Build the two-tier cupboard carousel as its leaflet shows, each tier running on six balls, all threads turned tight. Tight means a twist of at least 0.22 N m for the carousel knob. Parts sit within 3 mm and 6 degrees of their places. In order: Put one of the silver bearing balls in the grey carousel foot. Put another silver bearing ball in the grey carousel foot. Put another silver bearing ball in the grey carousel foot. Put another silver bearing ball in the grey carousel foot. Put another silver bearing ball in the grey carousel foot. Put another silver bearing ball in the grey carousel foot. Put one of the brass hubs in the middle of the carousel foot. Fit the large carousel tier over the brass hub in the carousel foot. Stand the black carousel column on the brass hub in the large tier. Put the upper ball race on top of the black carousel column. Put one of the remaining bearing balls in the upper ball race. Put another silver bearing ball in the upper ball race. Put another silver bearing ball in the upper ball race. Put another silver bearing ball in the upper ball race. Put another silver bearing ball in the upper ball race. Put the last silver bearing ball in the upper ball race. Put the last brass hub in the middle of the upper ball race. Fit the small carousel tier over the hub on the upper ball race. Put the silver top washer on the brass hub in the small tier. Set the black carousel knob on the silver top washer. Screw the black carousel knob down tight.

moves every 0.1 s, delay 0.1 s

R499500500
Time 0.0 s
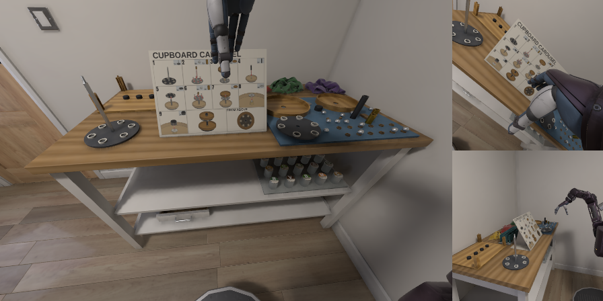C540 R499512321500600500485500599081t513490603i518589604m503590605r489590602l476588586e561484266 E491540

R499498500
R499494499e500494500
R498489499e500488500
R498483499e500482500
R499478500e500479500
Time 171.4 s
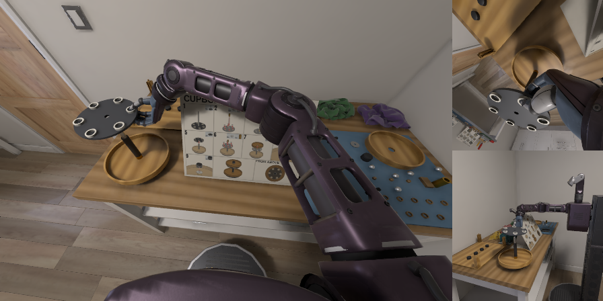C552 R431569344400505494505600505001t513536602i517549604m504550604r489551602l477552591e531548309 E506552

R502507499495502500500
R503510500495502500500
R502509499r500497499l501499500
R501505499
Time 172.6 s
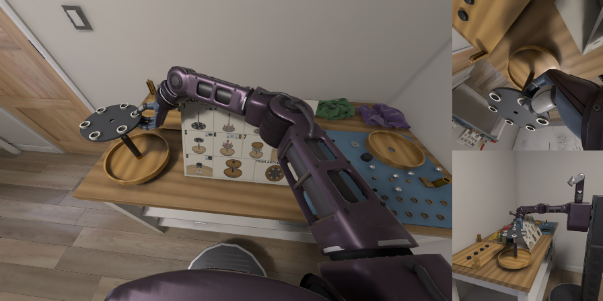C552 R432573344400506495506600499001t513536602i517549604m504550604r489551602l478551592e531551309 E506552

R500504498500499502500
R499505498
R500505498
R500505499t504522488m500493498r501497499l500498500
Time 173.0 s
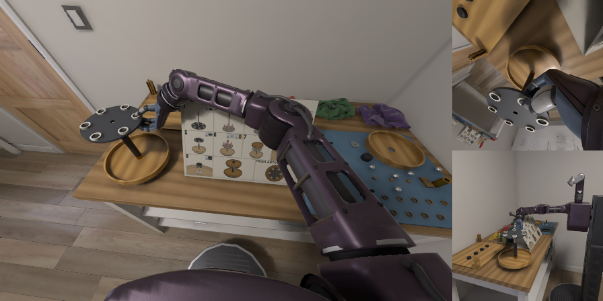C552 R432575344400505494505600499001t514536602i517549604m504549604r489550602l477551592e531552309 E506552

R500505499
R500505499
R500505499
R500505498
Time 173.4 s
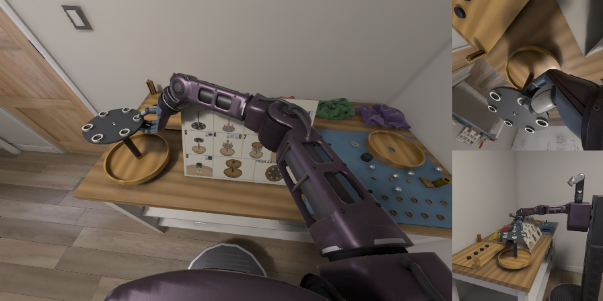C552 R432578344400505494505600499001t514536602i517549604m503549604r490549602l477550592e531554309 E506552

R500505499t503522488l500498500
R500505499
R500505499
R500505498
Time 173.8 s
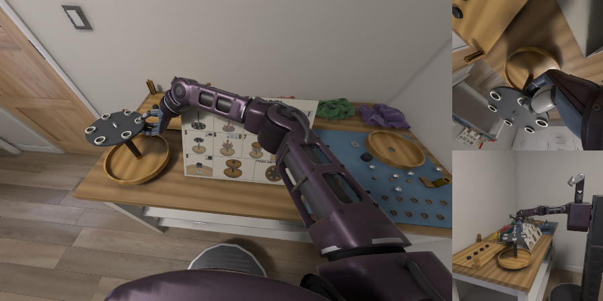C552 R432580344400505494505600499000t514536602i517549604m503549604r490549601l476549592e531556309 E506552

R500505498
R500505499
R500505499t502522488r500498499l501499499
R500505499
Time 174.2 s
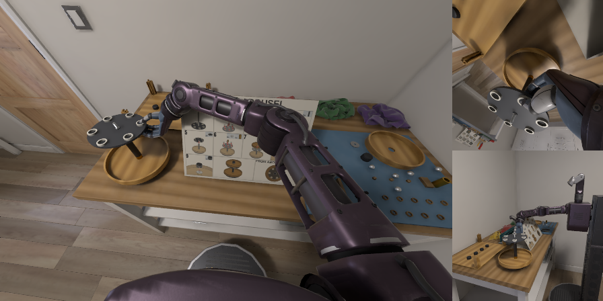C552 R432583344400505494505600499000t514536602i517549604m503549604r490549601l476548592e531557309 E506552

R500505499
R500505499
R500505498
R500505498
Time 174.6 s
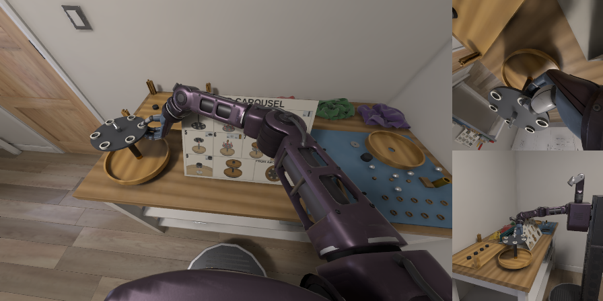C552 R432585344400505494505600499001t514536602i517549604m503549604r490549601l477549591e531558308 E506552

R500505499
R500505499
R500505499
R500505499
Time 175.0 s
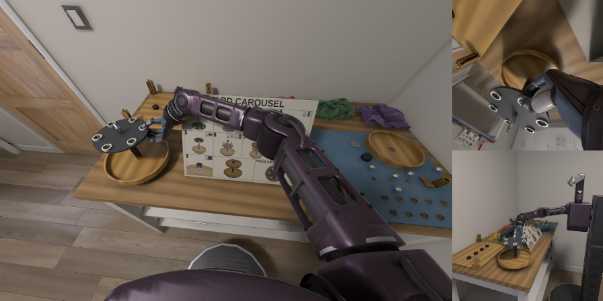C552 R432588344400505494505600499001t514536602i517549604m503549604r490549601l477549591e531560308 E506552

R500505499
R500504498
R500502498
hold
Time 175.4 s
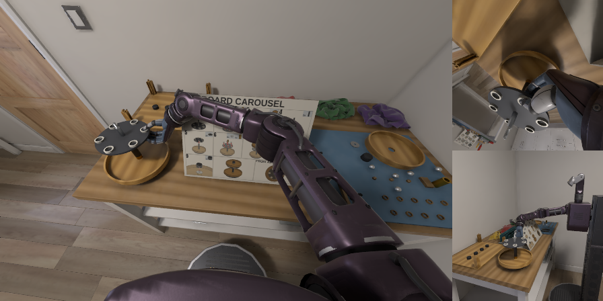C552 R432590344400505494505600499001t514536602i517549604m503549604r490549601l477549591e530562308 E506552

R500499499
hold
R500499499500500500500t501520490i500487495l501499500
Rt500509496i500494498m500497499r500499500
Rt500499500i500501500m500501500r500501500l500501500
Rt500498500i500503500m500503500r500503500l500502500
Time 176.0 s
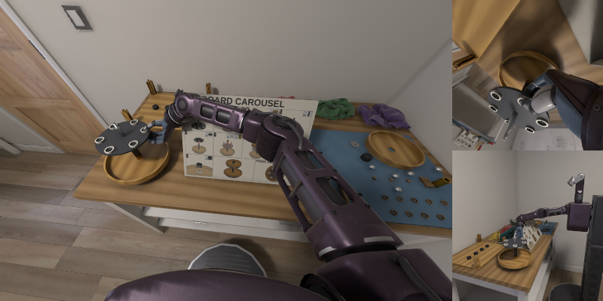C552 R432590344400505494505600499002t514535602i517549604m503549604r490549601l477549592e530562308 E506552

Rt500497500i500505500m500505500r500504500
Rt500486501i500513501m500510500r500510500l499512500
Rt499483501i500512501m500511500r500510501l500513500
Rt499486502i500507501m500508501r500509501l500512500
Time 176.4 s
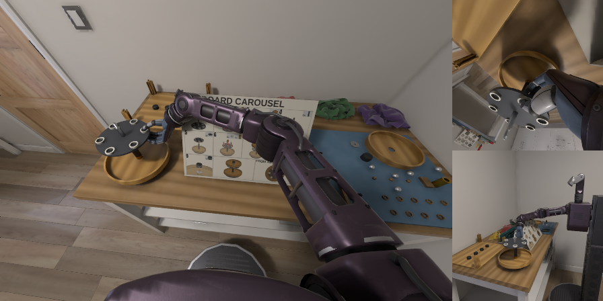C552 R432590344400505494505600499018t514527603i517558605m503556605r490556602l476556592e530562308 E506552

Rt499493501l501507500
Rr500502500l500503500
Ri501500500l500501500
R503500499
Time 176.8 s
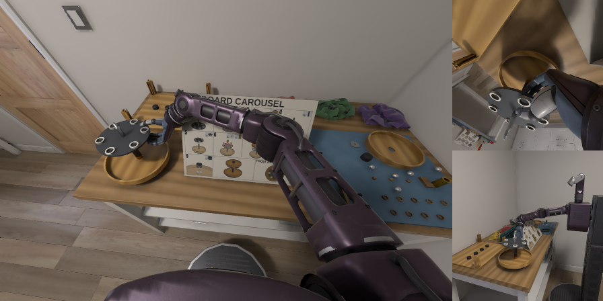C552 R432590344400505494505600499034t513516604i517562605m503562605r489563602l477565592e530562308 E506552

R508500499
R514500500
R518499500
R521499500e521498502
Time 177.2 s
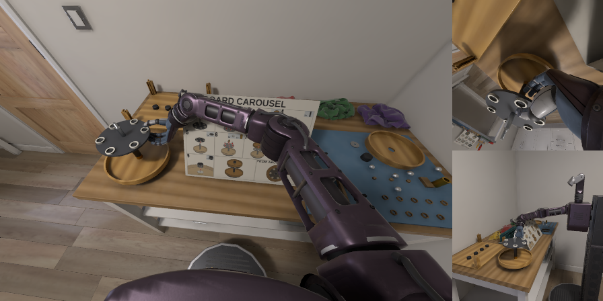C552 R436590345400505495505600499034t513516604i518562605m503562605r489563602l477565592e533562309 E506552

R522499500e521498502
R517500500e516499501
hold
hold
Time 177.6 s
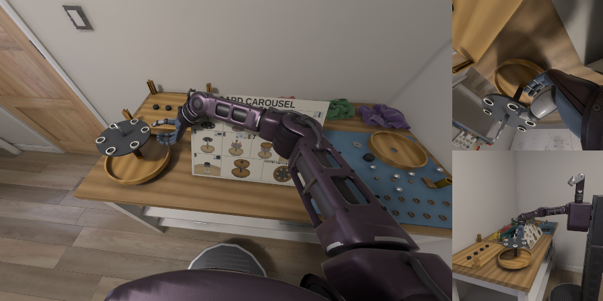C552 R443590345400506494506600499034t513516604i518562605m503562605r489563602l477565592e541561309 E506552

hold
hold
hold
R500498500502498500500
R497496500505496497500
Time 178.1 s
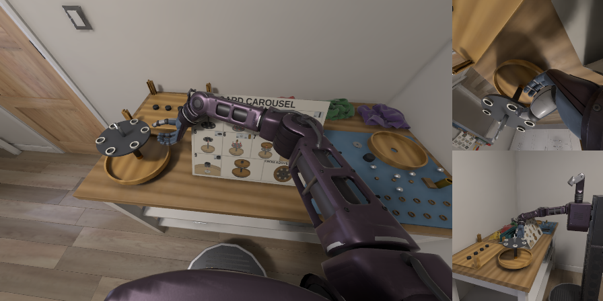C552 R443590345400507493507600499034t513516604i518562605m503562605r489563602l477565592e541561309 E506552

R495491500508493495500
R494488499510492493500
R495483498512490491500
R497480497513489491500
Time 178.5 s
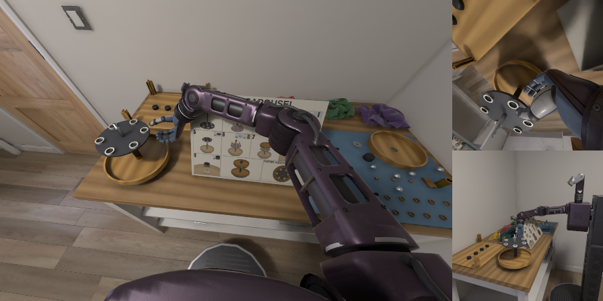C552 R441588345402515486513599510034t513516604i518562605m503562605r489563602l477565592e537557309 E506552

R498476498514489491500
R498473497514489490500
R498470496513489490500
R498471495512489491500
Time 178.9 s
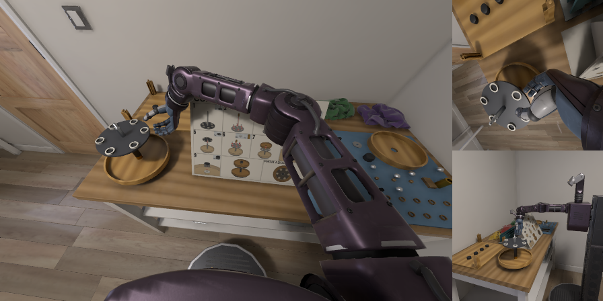C552 R441579344408531476523593530034t513516604i518562605m503562605r489563602l477565592e532547309 E506552

R499481497508493494500
hold
R500499499
hold
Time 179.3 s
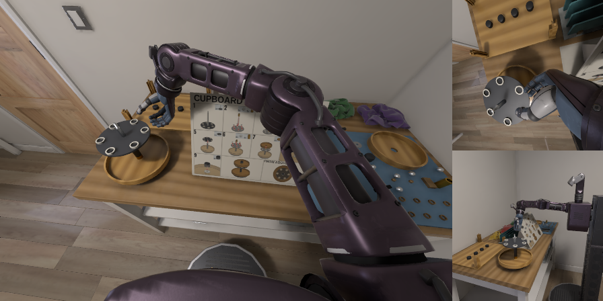C552 R441572343414542471527586543034t513516604i518562605m503562605r489563602l477565592e529540308 E506552

hold
E492498
E468495
E435490
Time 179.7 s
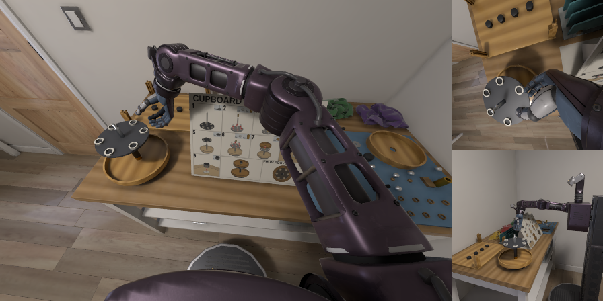C552 R439572341414542469526586544034t513516604i518562605m503562605r489563602l477565592e528540309 E505551

E407487
E395485
E405487
E435491
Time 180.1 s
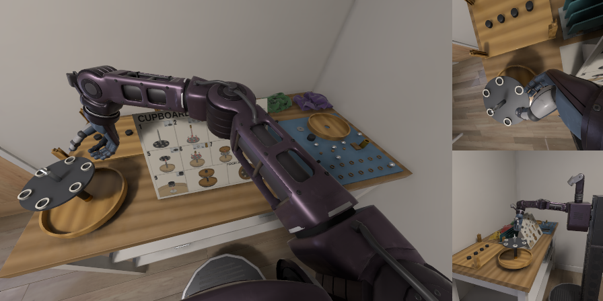C548 R399573305435542437506586550034t513516604i518562605m503562605r489563602l477565592e494541312 E480548

hold
hold
hold
hold
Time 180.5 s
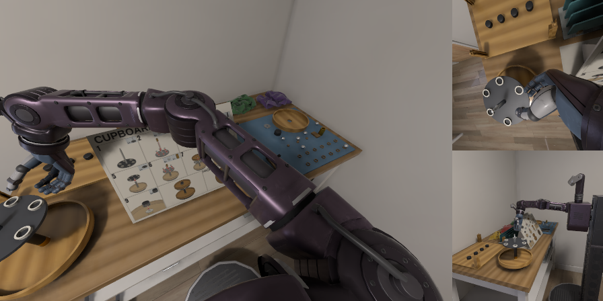C547 R391574293442542430500586551034t513516604i518562605m503562605r489563602l477565592e485542310 E474547

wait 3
Rt500498501i500503501m500498499
Rt499491502i498511502m500487491r500493498l501496500
Rt500482501i497519501m501476476r501480485l503481494
Rt500477498i495522498m502477467r502471465l505469479
Rt500481497i496516497m501488470r502479459l504473465
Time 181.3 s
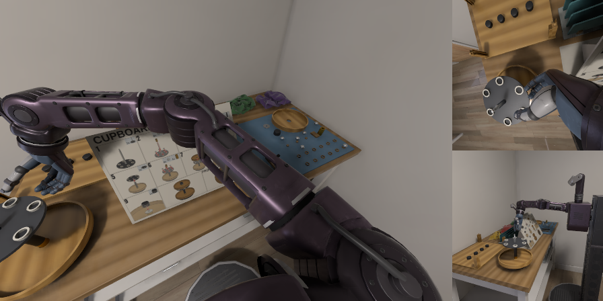C547 R391574292443542430500586551044t512504606i516577607m504544590r490549594l479554589e484542310 E474547

Rm501498481r501491469l501486466
Rt500495499m500499492l500497479
Rm500499495l501500494
R500499499t500503501i500497501m500499497r500500498l501500496
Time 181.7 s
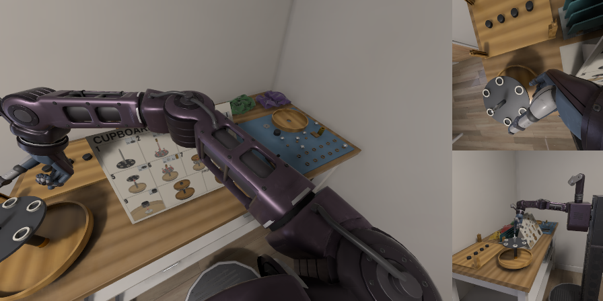C547 R391574292443542430500586551061t512489603i513588604m505537565r491534557l481532553e484542310 E474547

R503491499t500512501i500488501
R508480498
R523474498501500501500t500513500i500488500e524481514
R539473498502501502500t500511500i500489500e539477523
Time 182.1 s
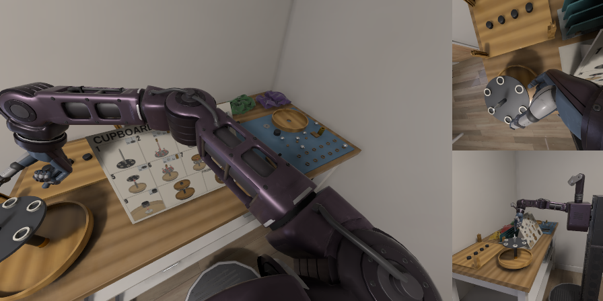C547 R393570292443542430500586551046t512499605i513578606m505537563r492534556l482533550e486540311 E474547

R552478501503502503500t500513500i500488500e551481528
R558483504503501503500t500514500i500488500e556485526
R559490506503501502500t500511500i500490500e558489522
R559494508503501501500t500507500i500495500e559493518
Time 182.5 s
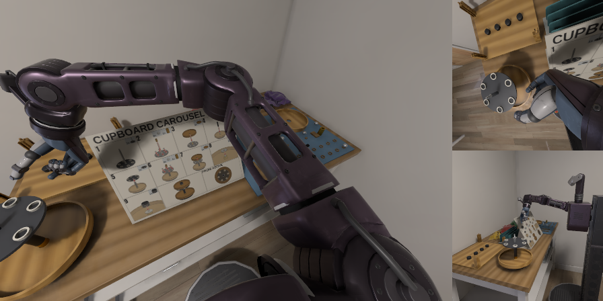C547 R410561293439542432498584554026t512513605i513565605m505536563r492534556l482533550e504532321 E474547

R559498511504501501500t500501500i500496500e560499515
R559501514505501502500e561503511
R557505517505500501500t501505499i501492499m500500499r500500499e560504506
R556507518505500501500t500502500i500497500
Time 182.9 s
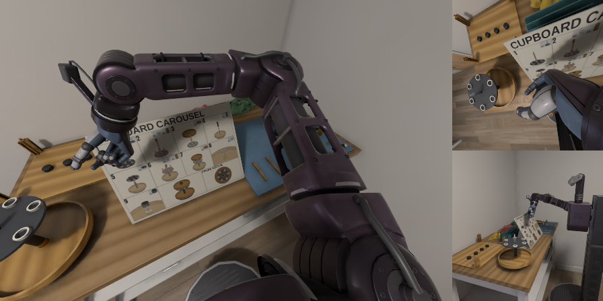C547 R434560298436544436497581559017t512518605i513559605m505536563r492534556l482533550e528531327 E474547

R555509520506501501500i499501500m500501500r500501500
R555510521506501501500i499504500m500500501r500500501
R555511522506501500500
R554512522506501500500i500501500
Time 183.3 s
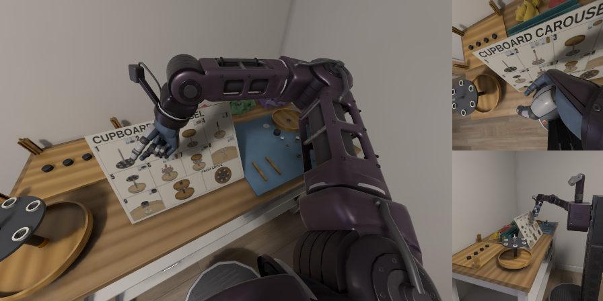C547 R456563306434547441496576565015t512520604i513558605m505537562r492534555l482533550e552534326 E474547

R553513522506502500500
R552514522506502500500
R552514523507502499500e550514471
R552514523507503499500e547512467
